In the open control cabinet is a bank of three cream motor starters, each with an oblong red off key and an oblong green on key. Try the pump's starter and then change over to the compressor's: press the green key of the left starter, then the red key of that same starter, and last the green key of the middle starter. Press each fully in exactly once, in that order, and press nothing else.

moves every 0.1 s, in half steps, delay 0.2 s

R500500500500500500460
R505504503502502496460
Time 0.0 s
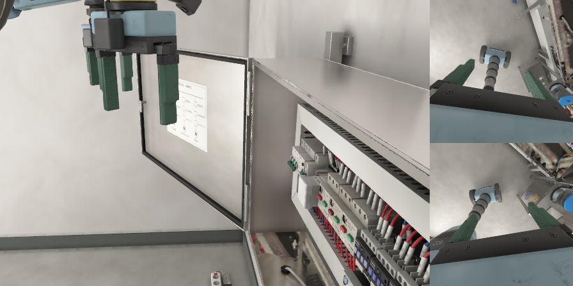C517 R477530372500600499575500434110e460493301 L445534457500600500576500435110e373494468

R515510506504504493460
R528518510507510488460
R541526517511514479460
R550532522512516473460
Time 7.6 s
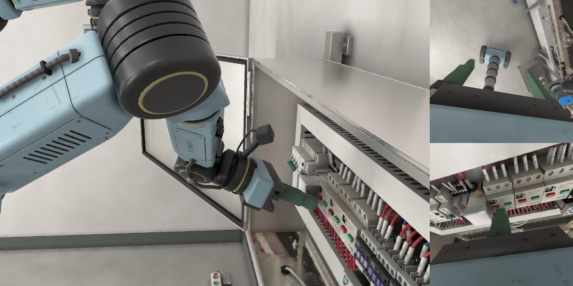C517 R545577398590542506506500400000e489507337 L446534458500600500576500435110e373495468

R507502431e490520420
R521502443
R525500466
R524498485
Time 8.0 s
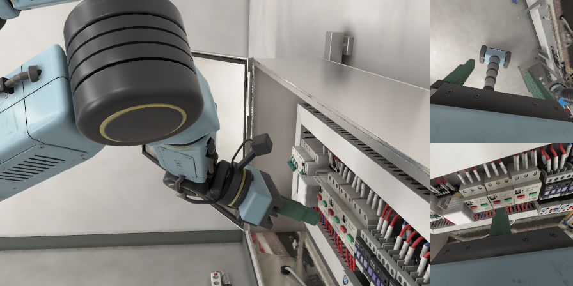C517 R544576384590542506507500400000e487509322 L445534457500600500576500435110e373494468

R522498498
R521500500
R518502500
R522502500
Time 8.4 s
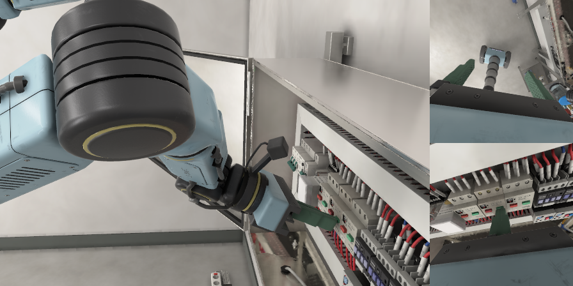C517 R548576381590542506507500400000e486511317 L445534458500600500576500435110e373494468

R525502500
R527502501
R529502501
hold
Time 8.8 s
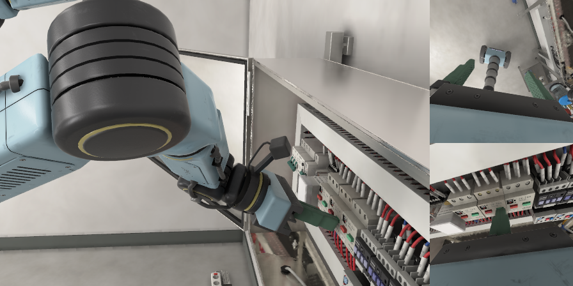C517 R549576381590543506507500400000e486511317 L444534457501600500576500435110e373494468

hold
R509500500
R488500498500502500500
R462492496500502504500
R437482496499500511500
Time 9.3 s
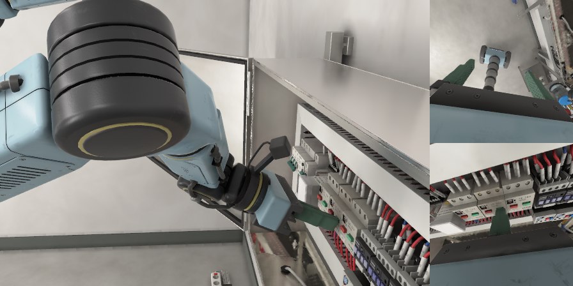C517 R548576381590543506507500400000e486511317 L445534457500600500576500435110e373494468

R419466496499500520500
R410458496499500527540
R414456496499500529540
R421458495497500528540
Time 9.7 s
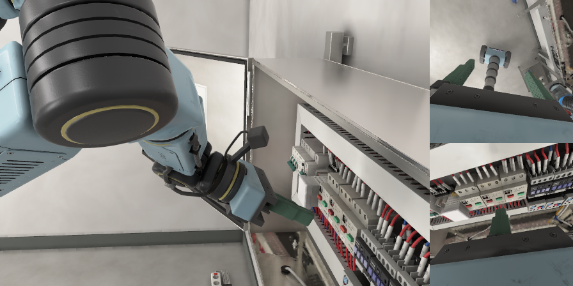C517 R536572380586550505506500400000e482506313 L445534457500600500576500435110e373494468

R439466495498500521540
R458476498499500515540
R479490500500500509540
R496498500500500504540
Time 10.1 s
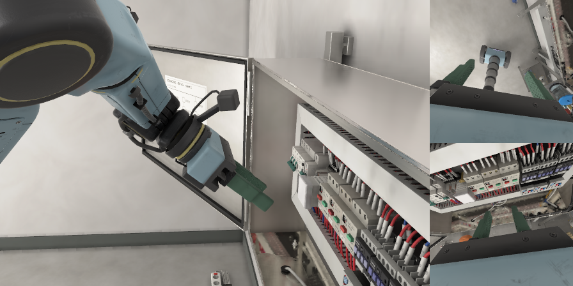C517 R520563379576565505506500400051e471498308 L445534457500600500576500435110e373494468

R500500500499500502531
hold
hold
hold
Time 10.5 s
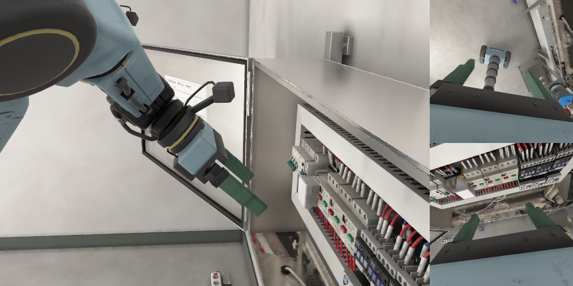C517 R517562379573569505506500400108e470497307 L446534457500600500576500435110e373494468

hold
hold
hold
hold
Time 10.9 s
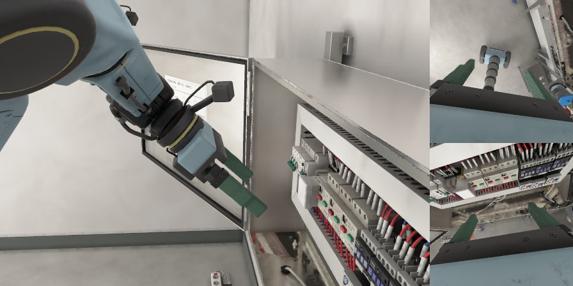C517 R517562379573569504506500400110e470496307 L445534457500600500576500435110e373494468

hold
hold
hold
hold
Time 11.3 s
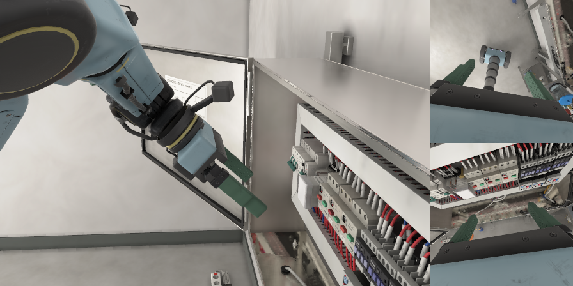C517 R517562379573568504506500400110e470496307 L445534457500600500576500435110e373494468

done
